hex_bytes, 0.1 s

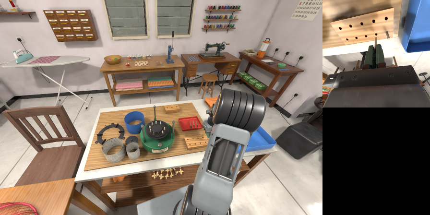R 293 614 474, 0 100 0, 98 0 17, 6. Base. Camera 744, 0 64 76, 100 0 0

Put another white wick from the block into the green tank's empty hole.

80A7EF7B3800800800FFF800800800
